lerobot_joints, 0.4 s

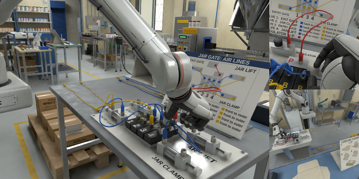R joints 60 53 82 45 58 -96, 539 -450 65, 11 40 -91, 97 -24 1, 11, tips 24 44 155, 25 90 156, 9 62 105, -14 57 94, -30 55 85. Torso joints 582. Base. Camera -2 -849 390, 63 72 -29, 76 -65 2
{"j1.pos": 59.6, "j2.pos": 52.7, "j3.pos": 82.1, "j4.pos": 44.9, "j5.pos": 58.4, "j6.pos": -95.8, "grip.pos": 8, "thumb_x.pos": 24.3, "thumb_y.pos": 43.7, "thumb_z.pos": 154.9, "index_x.pos": 24.6, "index_y.pos": 90.4, "index_z.pos": 156.3, "middle_x.pos": 9.1, "middle_y.pos": 61.6, "middle_z.pos": 105.3, "ring_x.pos": -13.8, "ring_y.pos": 56.7, "ring_z.pos": 93.7, "little_x.pos": -30.4, "little_y.pos": 55.1, "little_z.pos": 84.9, "t1.pos": 581.6, "forward.pos": 0.0, "left.pos": 0.0, "turn_left.pos": 0.0}

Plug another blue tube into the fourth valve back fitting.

{"j1.pos": 59.5, "j2.pos": 54.4, "j3.pos": 82.8, "j4.pos": 47.4, "j5.pos": 56.8, "j6.pos": -98.1, "grip.pos": 8, "thumb_x.pos": 24.4, "thumb_y.pos": 43.8, "thumb_z.pos": 154.9, "index_x.pos": 24.8, "index_y.pos": 89.7, "index_z.pos": 155.9, "middle_x.pos": 8.3, "middle_y.pos": 61.8, "middle_z.pos": 104.8, "ring_x.pos": -13.9, "ring_y.pos": 56.7, "ring_z.pos": 93.8, "little_x.pos": -29.7, "little_y.pos": 55.2, "little_z.pos": 84.1, "t1.pos": 581.7, "forward.pos": -0.1, "left.pos": -0.1, "turn_left.pos": 0.0}
